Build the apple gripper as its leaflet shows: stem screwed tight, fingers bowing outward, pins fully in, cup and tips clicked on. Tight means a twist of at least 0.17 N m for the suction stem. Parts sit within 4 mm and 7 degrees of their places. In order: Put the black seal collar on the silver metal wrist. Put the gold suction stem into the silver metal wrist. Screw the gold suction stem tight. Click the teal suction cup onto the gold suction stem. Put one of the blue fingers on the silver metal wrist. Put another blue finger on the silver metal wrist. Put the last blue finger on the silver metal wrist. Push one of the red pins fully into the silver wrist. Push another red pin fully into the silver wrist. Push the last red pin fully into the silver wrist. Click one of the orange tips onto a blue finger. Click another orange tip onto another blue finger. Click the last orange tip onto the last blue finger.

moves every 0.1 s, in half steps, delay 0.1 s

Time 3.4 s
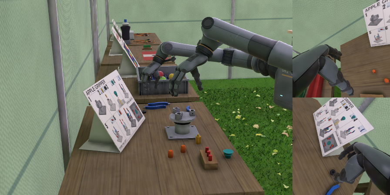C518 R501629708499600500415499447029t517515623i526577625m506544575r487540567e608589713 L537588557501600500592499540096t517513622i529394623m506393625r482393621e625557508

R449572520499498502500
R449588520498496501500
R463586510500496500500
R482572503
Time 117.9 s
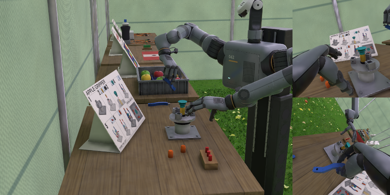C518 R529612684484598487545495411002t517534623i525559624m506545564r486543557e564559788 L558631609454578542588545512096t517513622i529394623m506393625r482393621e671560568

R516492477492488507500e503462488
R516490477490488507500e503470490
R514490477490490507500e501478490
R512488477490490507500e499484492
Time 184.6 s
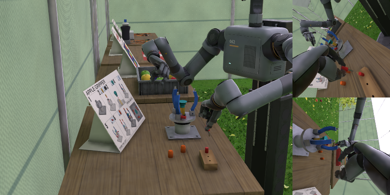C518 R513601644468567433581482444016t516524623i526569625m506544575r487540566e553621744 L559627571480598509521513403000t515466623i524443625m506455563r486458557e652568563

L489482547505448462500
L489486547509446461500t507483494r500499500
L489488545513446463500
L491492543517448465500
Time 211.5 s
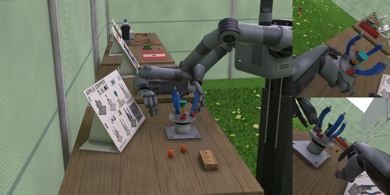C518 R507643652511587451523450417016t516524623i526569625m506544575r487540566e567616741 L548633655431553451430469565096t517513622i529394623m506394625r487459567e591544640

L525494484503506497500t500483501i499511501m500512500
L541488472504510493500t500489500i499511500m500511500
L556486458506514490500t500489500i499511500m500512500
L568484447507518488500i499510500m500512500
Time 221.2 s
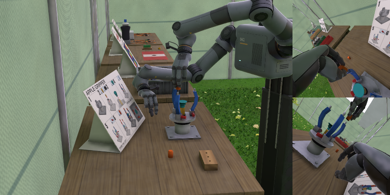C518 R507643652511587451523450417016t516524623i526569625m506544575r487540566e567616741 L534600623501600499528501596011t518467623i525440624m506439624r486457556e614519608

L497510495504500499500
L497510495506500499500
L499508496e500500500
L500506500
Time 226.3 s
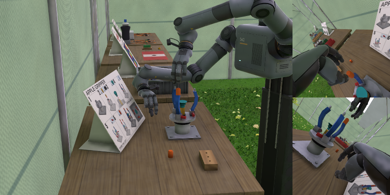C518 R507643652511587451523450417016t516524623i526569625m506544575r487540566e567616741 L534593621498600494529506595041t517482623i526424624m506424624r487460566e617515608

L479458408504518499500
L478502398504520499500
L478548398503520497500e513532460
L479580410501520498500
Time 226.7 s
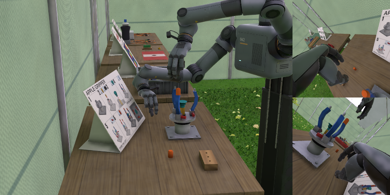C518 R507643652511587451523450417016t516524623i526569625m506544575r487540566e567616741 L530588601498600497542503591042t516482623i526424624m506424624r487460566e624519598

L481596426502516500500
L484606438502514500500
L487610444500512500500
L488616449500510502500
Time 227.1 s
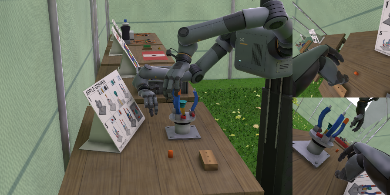C518 R507643652511587451523450417016t516524623i526569625m506544575r487540566e567616741 L526608585500600498553501585042t517482623i526424624m506424624r487460566e621530592

L489618453502510501500
L489618463502508500500
L493614471500508500500e472560502
L496602484
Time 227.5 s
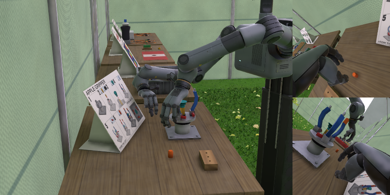C518 R507643652511587451523450417016t516524623i526569625m506544575r487540566e567616741 L524633576501600499558500581042t517482623i526424624m506424624r487460566e616544590

L497584495500504502500
L498558500
L500534500t500498500i500502500m500502500
L500516502t501495500i500501500m500501500
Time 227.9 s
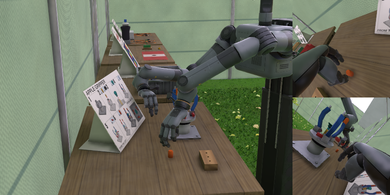C518 R507643652511587451523450417016t516524623i526569625m506544575r487540566e567616741 L523648574501600500560500580042t517482623i526424624m506424624r487460566e613551592

Lt500498500i500501500
Lt500495500i500501500m500501500
Lt500501500
hold
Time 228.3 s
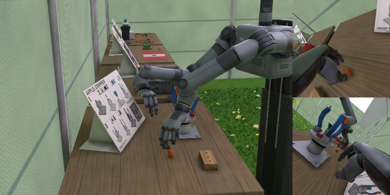C518 R507643652511587451523450417016t516524623i526569625m506544575r487540566e567616741 L523650574500600500560500580037t517479623i526426624m506426624r487460566e613552592

hold
L502504500
L502510500
L502518500
L500524500
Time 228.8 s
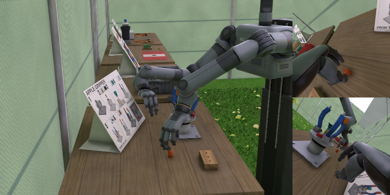C518 R507643652511587451523450417016t516524623i526569625m506544575r487540566e567616741 L524652574500600500560500580038t517480623i526426624m506426624r487460566e612553592

L500530500
L500530502
L500520500
L502512500
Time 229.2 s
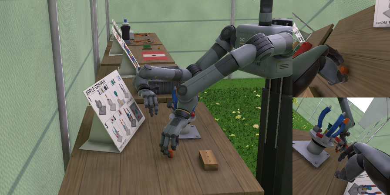C518 R507643652511587451523450417016t516524623i526569625m506544575r487540566e567616741 L524657574500600500560500580038t517480623i526426624m506426624r487460566e611557593

L500506502
Lt500498500i500502500m500502500
L500500500t500496500i500504500m500504500
Lt500496500
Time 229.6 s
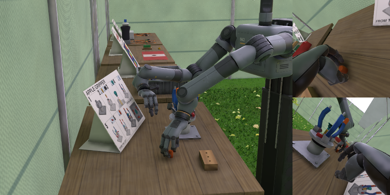C518 R507643652511587451523450417016t516524623i526569625m506544575r487540566e567616741 L524658574500600500560500580035t517479623i526428624m506428624r487460566e611557593

Lt500496500i500504500m500504500
Lt500496500i500504500m500504500
Lt500496500i500504500m500504500
Lt500496500i500504500m500504500
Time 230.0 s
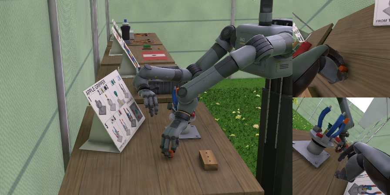C518 R507643652511587451523450417016t516524623i526569625m506544575r487540566e567616741 L524658574500600500560500580025t517474624i525432624m506433624r487460566e611557593

Lt500496500i500504500m500504500
Lt500496500i500504500m500504500
Lt500496500i500504500m500504500
Lt500496500i500504500m500504500
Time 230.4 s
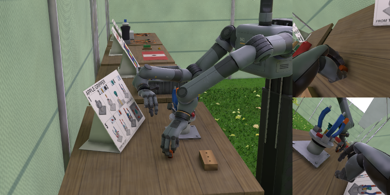C518 R507643652511587451523450417016t516524623i526569625m506544575r487540566e567616741 L524658574500600500560500580017t517470624i525437625m506437624r487460566e611557593

Lt500501500i500499500m500504500
Lt500494498i500503499m500502499
Lt502481494i499508497m500506497r500500498
Lt502476491i499511496m500508495r500500497
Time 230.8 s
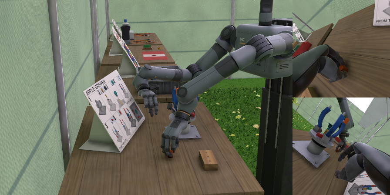C518 R507643652511587451523450417016t516524623i526569625m506544575r487540566e567616741 L524658574500600500560500580014t517468623i525438624m506439624r487460566e611557593

Lm500509496
Li499512497m500510496r500500497
L500494500r500500497
L500490500t503479492i499513496m500511495
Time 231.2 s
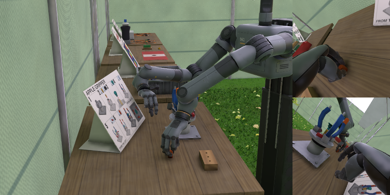C518 R507643652511587451523450417016t516524623i526569625m506544575r487540566e567616741 L524658574500600500560500580011t516466623i525438625m506439624r487460562e611557593

L500480500r500500497
L500472502t504478492i499513495m500512495
L500468502t504477491r500499497
L500470500
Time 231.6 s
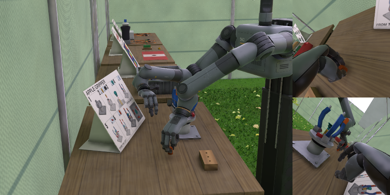C518 R507643652511587451523450417016t516524623i526569625m506544575r487540566e567616741 L524653574500600500560500580011t516466623i525439624m506439624r487459559e612554592

L500478500t504476490i499513495r500499498
L502488500m500512494r500499499
L500494500r500499499
Lt504476491r500499499
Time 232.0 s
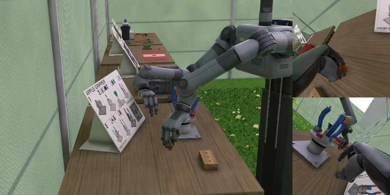C518 R507643652511587451523450417016t516524623i526569625m506544575r487540566e567616741 L524650574500600500560500580011t516466623i525439624m506440624r487458557e613552591

hold
hold
L502488500t505474490i499514495
L502474501
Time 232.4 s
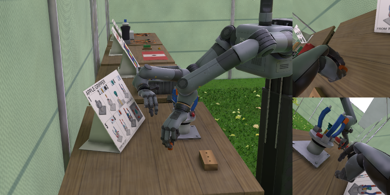C518 R507643652511587451523450417016t516524623i526569625m506544575r487540566e567616741 L524649574500600500560500580011t516466623i525439624m506440624r486457556e613551591

L504448507500498500500t505473489m500513494
L510428516500494500500i499515494
L518410535500492500500t504472488i499516494
L527402555500490500500
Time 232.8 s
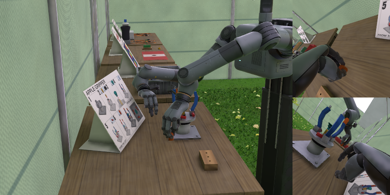C518 R507643652512587451523450417016t516524623i526569625m506544575r487540566e567616741 L526635578500600499557501582010t517466623i525439624m506440624r486457556e617541590

L535400572502488500500e529422510
L539406581502488500500
L542412585500488500500
L543416589500486500500
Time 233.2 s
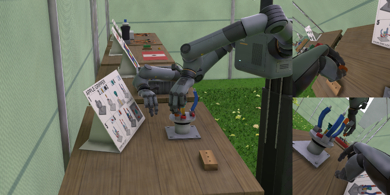C518 R507643652512586451523450417016t516524623i526569625m506544575r487540566e567616741 L533614594498600500550501587010t516466623i525439624m506440624r486457556e624526593

L546422590502486500500
L546426590502486500500
L544432590500486500500
L544440590500486500500e506458534
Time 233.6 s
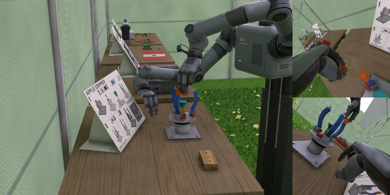C518 R507643652511587451523450417016t516524623i526569625m506544575r487540566e567616741 L543598613497600500541502591010t516466623i525439624m506440624r486457556e628516597

L547448596500486500500e501460539
L547460598500484500500e493466541
L539492581502486500500e482480537
L527526555502490500500
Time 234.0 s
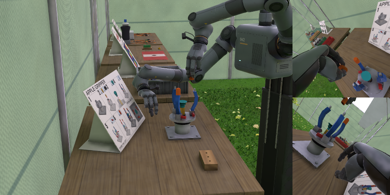C518 R507643652511587451523450417016t516524623i526569625m506544575r487540566e567616741 L551590630495600499532502595010t516466623i525439624m506440624r486457556e628510603

L513540530502494500500
L505536511
L502526501
L502518500
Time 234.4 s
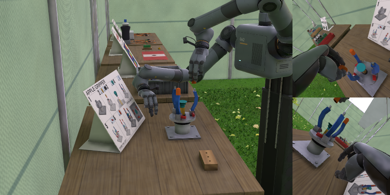C518 R507643652511587451523450417016t516524623i526569625m506544575r487540566e567616741 L554598636496600500528501596010t516466623i525439624m506440624r486457556e623510607

L500510502
L500506502
hold
Lt506472488m500514493
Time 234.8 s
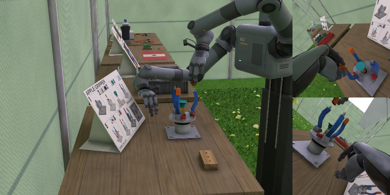C518 R507643652511587451523450417016t516524623i526569625m506544575r487540566e567616741 L554599636496600500528501596011t516466623i525439624m506439624r486457556e622511607

hold
hold
hold
L502504500498498500500
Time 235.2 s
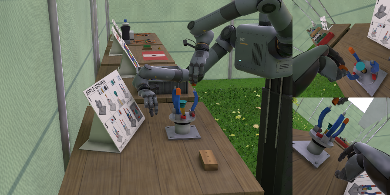C518 R507643652511587451523450417016t516524623i526569625m506544575r487540566e567616741 L554599636496600500528501596011t518467623i525438625m506440624r486457556e622511607

L504506501497498503500
L506510501495500503500
L506510501495502503500
L504510501
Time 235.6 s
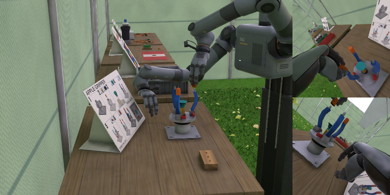C518 R507643652511587451523450417016t516524623i526569625m506544575r487540566e567616741 L555601636494600497528505596011t518467623i525438625m506440624r486457556e621511608

L502508501
L500508500
L500506500
L500506500
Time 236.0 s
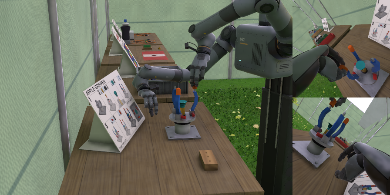C518 R507643652511587451523450417016t516524623i526569625m506544575r487540566e567616741 L555603636493600496528505596011t518467623i525438625m506440624r486457556e620511609

L502508500
Lt503472488i499517493
hold
hold
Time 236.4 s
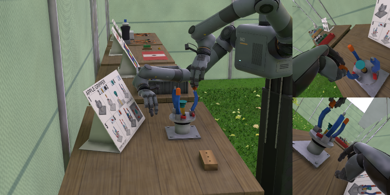C518 R507643652511587451523450417016t516524623i526569625m506544575r487540566e567616741 L555604636493600496528505596011t517467623i525438624m506440624r486457556e620512609

L498506500
L496510499500498498500
L496516499501498496500
L496522499501500496500
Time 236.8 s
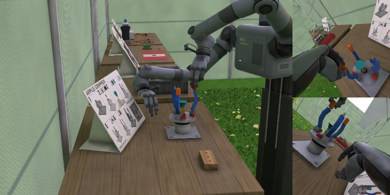C518 R507643652511587451523450417016t516524623i526569625m506544575r487540566e567616741 L554605636495600496528505596011t517467623i525439624m506440624r486457556e618513609

L496522499
L496522499501500496500
hold
L500516498
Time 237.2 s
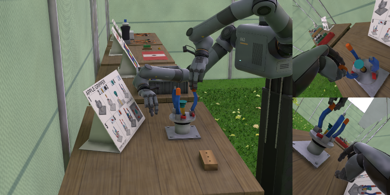C518 R507643652511587451523450417016t516524623i526569625m506544575r487540566e567616741 L554606636496600497528504596011t517467623i525439624m506440624r486457556e617514609

hold
hold
L500510498499500496500
L500504498501500494500
L498498499500500492500
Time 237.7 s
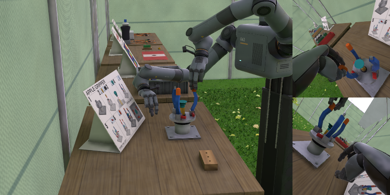C518 R507643652511587451523450417016t516524623i526569625m506544575r487540566e567616741 L554606636498600497528504596011t517467623i525439624m506440624r486457556e617514609

L498494499500500492500t503478492i499512496m500510496
Lt501492498i500504499m500504499
Lt500501500i500499500m500500499
Lt500501500i500499500m500499500
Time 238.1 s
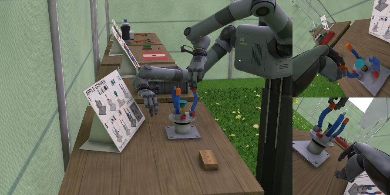C518 R507643652511587451523450417016t516524623i526569625m506544575r487540566e567616741 L554606636502600497528503596014t517468624i525437625m506439624r486457556e617514609

Lt500501499i500499499m500498499
Lt500501500i500498500m500498500
Lt500506500i501495500m500494500r500501502
Lt500509500i501491500m500491500r500501505
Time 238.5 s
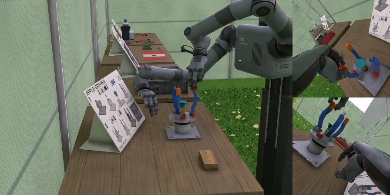C518 R507643652511587451523450417016t516524623i526569625m506544575r487540566e567616741 L554606636502600497528503596020t517471623i525435624m506435624r486458557e617514609

Lt500507500i501494500m500494500r500501505
Li500497500r500501505
L500498500r500501505
L500492500r500501505
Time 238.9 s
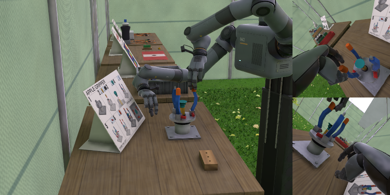C518 R507643652511587451523450417016t516524623i526569625m506544575r487540566e567616741 L554605636502600497528503596032t517478623i526429624m506429624r487459562e617514609

L500484500
L500474502
L500466502
L500470502
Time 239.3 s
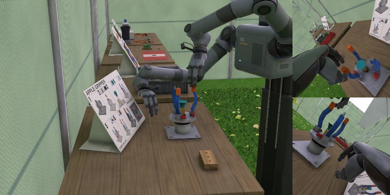C518 R507643652511587451523450417016t516524623i526569625m506544575r487540566e567616741 L554600636502600497528503596033t517478623i526429624m506429624r487460567e619512609

L500478500
hold
hold
hold
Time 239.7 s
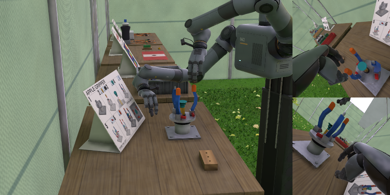C518 R507643652511587451523450417016t516524623i526569625m506544575r487540566e567616741 L553597636502600497528503596033t517478623i526429624m506429624r487460567e620511609

hold
R500490500 L500488500
R500478500 L500476500
R500456500 L500458502e519482502
R500438500 L502446501e523478503
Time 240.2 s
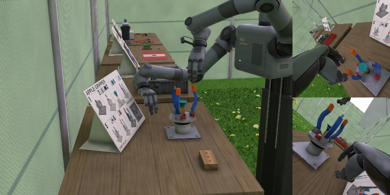C518 R507638652511587451523450417016t516524623i526569625m506544575r487540566e566616742 L553593636502600497528503596033t517478623i526429624m506429624r487460567e622509609

R500420502 L502450500
R500410500 L502466500
R500414498 L500484500
R498428499
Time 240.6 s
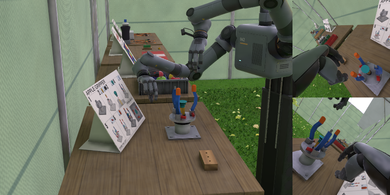C518 R507620652511586451523450417016t516524623i526569625m506544575r487540566e563612743 L554585636502600497528503596033t517478623i526429624m506429624r487460567e625507609

R498450500
R500470502
R500486500
hold
